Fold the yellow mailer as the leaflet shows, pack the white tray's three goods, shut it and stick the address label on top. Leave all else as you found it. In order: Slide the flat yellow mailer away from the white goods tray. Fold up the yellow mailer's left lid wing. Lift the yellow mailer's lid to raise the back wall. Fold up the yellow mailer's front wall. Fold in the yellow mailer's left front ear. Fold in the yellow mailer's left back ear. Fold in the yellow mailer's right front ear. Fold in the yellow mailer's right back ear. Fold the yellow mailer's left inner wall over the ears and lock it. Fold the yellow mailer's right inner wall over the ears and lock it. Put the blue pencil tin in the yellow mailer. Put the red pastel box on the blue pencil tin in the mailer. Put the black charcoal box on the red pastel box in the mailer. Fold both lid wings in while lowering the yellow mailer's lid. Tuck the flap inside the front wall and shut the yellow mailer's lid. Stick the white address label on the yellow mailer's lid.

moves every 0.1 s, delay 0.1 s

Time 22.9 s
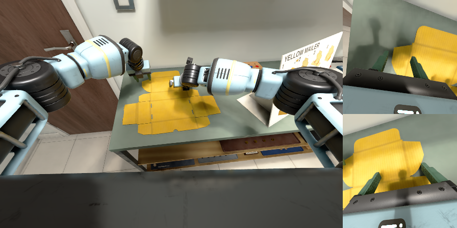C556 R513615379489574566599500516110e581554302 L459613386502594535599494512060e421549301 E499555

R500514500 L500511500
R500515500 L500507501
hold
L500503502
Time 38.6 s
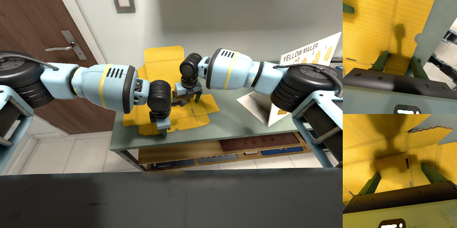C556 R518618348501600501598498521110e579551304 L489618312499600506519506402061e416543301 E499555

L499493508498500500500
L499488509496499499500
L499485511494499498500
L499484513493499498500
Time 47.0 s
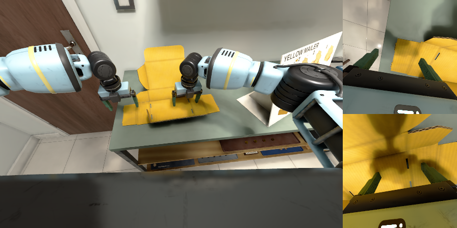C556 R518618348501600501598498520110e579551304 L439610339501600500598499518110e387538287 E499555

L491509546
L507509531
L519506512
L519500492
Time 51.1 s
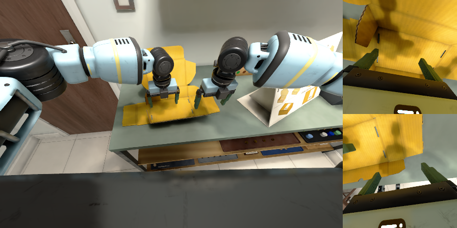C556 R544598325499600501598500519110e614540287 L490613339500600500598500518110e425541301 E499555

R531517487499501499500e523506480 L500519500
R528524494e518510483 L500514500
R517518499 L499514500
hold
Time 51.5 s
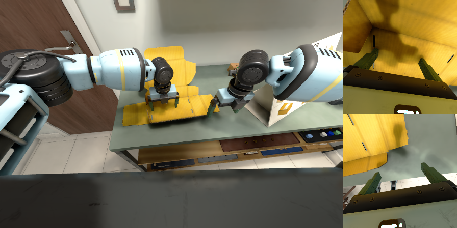C556 R556605320500600500598500518110e622543281 L490618340500600500598500518110e426543302 E499555

R500502502
R500501502
hold
hold
R500501503
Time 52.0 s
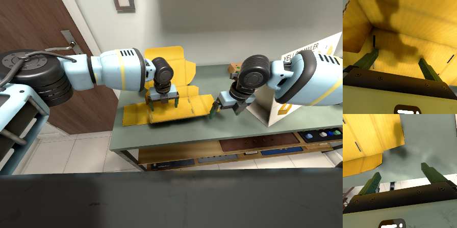C556 R557606320500600500598500518110e622543281 L490618340500600500598500519110e426543302 E499555

R500501504
hold
hold
hold
R498519505
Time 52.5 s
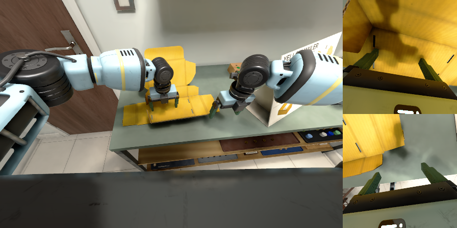C556 R557606321500600500598500518110e622543281 L490618340500600500598500519110e426543302 E499555

R497534510500499500500
R499524519
R501503528
R496495530
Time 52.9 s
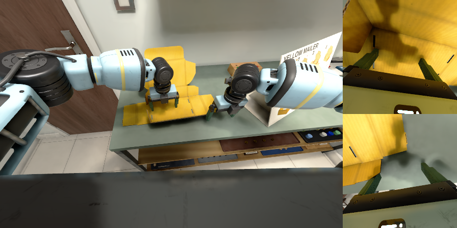C556 R555613326499600500598501520110e618547284 L490618341500600501598500519110e426543303 E499555

R488492527e480493518
R477491520e476492520
R470490513e476494518
R468495506e476498516
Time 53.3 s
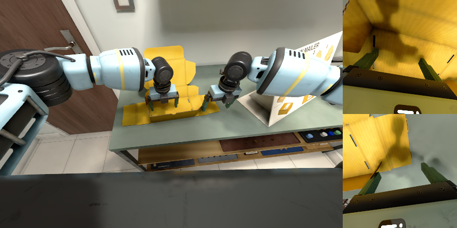C556 R548609335500600500598500519110e609544291 L490617340500600500598500519110e426543302 E499555

R468501501e479501513
R470508492e483504510
R475511486
R486508489
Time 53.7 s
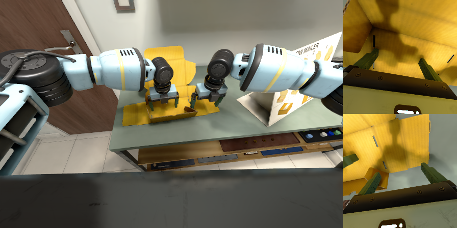C556 R535610333501600501598499519110e601546296 L490617340500600500598500519110e426543302 E499555

R499502498
R518494510499500501500
R533490520
R536496530500500500500
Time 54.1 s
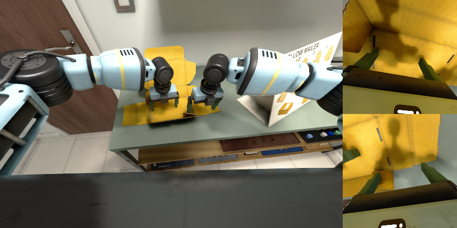C556 R538609333500600500598500518110e605545294 L490617340500600500598500519110e426543302 E499555

R530505537
R524509543e493501504
R521509547e484501509
R519507551
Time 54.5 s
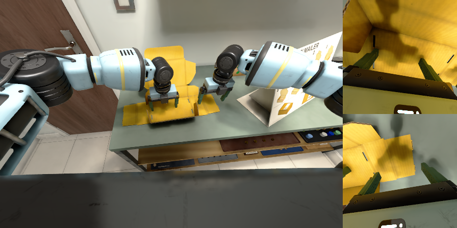C556 R551610349500600500598500519110e603546295 L490617340500600500598500519110e426543302 E499555

R515507550501500500500
R505507546
R496508543502500500500
R488509532502500500500
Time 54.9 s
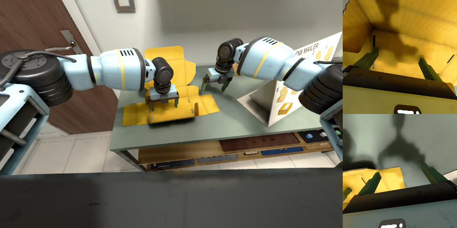C556 R555613369499600500598501519110e587549302 L490618340500600500598500519110e426543302 E499555

R481509514
R481505496
R491497482499500499500e518493496
R492492473
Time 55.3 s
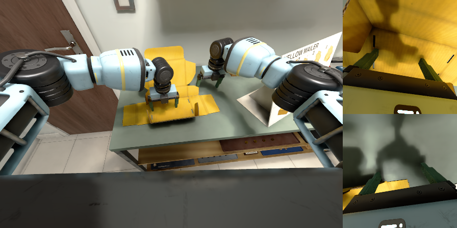C556 R550614373500600502598500518108e584549303 L490618340500600500598500519110e425543302 E499555

R488491471498499500500 L500514500
R482491474
R478492478
R474494483
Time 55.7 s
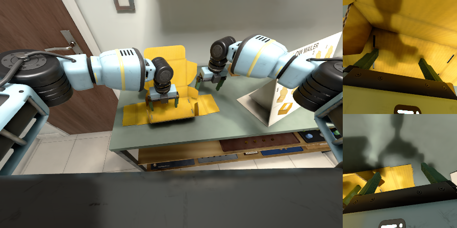C556 R545609361499600500598501519110e592546300 L490618340500600500598500518110e426543302 E499555

R471499488
R470505495e481500507
R470511503e474502508
R476511507
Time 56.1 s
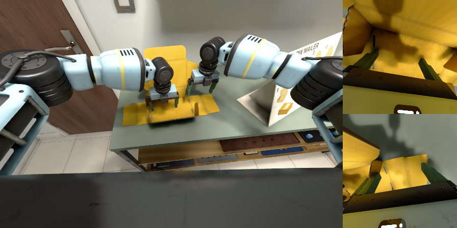C556 R533609357500600501598500518110e584546303 L490618340500600500598500519110e426543302 E499555

R488507505
R505499502
R521493498
R531488497
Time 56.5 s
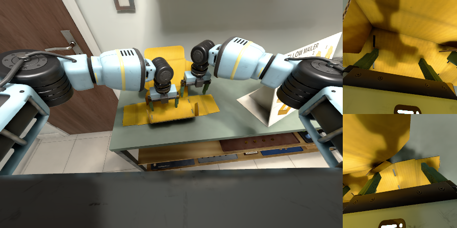C556 R530610358500600500598500519110e585547303 L490618340500600500598500519110e426543302 E499555

R532484498
R524481494
R515477485
R507478483
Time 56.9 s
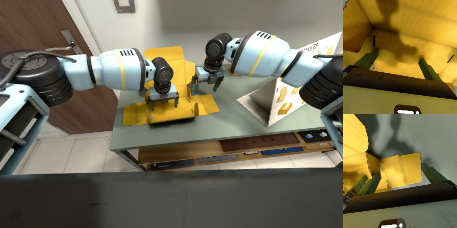C556 R542603355499600500598500519110e596543299 L490618340500600500598500519110e426543302 E499555

R503489491
hold
hold
hold
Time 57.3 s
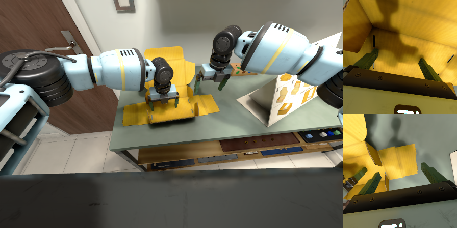C556 R543598351499600501598500518110e599541298 L490618340500600500598500519110e426543302 E499555

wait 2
R499502502
Re500496500
R500502501
hold
